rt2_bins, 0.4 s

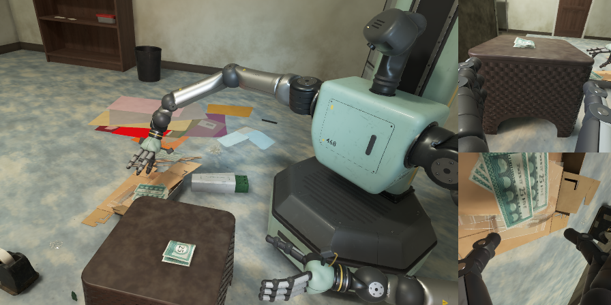R 532 -613 128, 49 26 -83, 59 60 54, 84, tips 0 -55 145, 23 102 129, 0 47 147, -23 103 129. L 475 83 267, 69 -72 -1, -72 -69 0, 126, tips 0 76 145, 23 -74 147, 0 -74 147, -23 -74 147. Camera 857 370 841, -53 -68 -51, -81 57 8

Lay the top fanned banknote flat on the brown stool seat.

0 127 120 126 137 111 123 145 128 136 128 128 128 128 128 116 128 128 128 128 128 128 128 128 128 128 0 128 128 128 128 128 128 128 128 128 128 128 128
